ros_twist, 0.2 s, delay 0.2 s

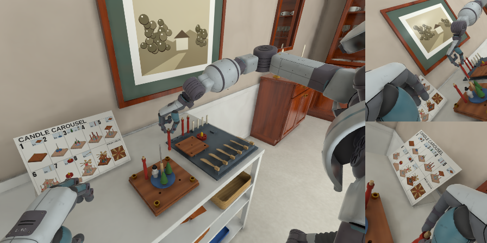R 776 94 202, 4 2 -100, 87 50 5, 3, tips 21 40 152, 24 73 154, 9 55 79. L 559 600 296, 37 -35 -86, -61 60 -51, 62, tips 22 -17 153, 30 -99 154, 6 -99 154. Camera 224 640 664, 56 -68 -47, -77 -63 -2

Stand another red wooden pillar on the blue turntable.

right_twist: {linear: {x: -0.076, y: 0.133, z: -0.042}, angular: {x: 0.00, y: 0.00, z: 0.00}}
right_gripper: {position: 0.000}
right_thumb: {thumb_x: 0.000, thumb_y: 0.000, thumb_z: 0.000}
right_index: {index_x: 0.000, index_y: 0.000, index_z: 0.000}
right_middle: {middle_x: 0.000, middle_y: 0.000, middle_z: 0.000}
left_twist: {linear: {x: -0.001, y: 0.000, z: 0.000}, angular: {x: 0.00, y: 0.00, z: 0.00}}
left_gripper: {position: 0.062}
left_thumb: {thumb_x: 0.000, thumb_y: 0.000, thumb_z: 0.000}
left_index: {index_x: 0.000, index_y: 0.000, index_z: 0.000}
left_middle: {middle_x: 0.000, middle_y: 0.000, middle_z: 0.000}
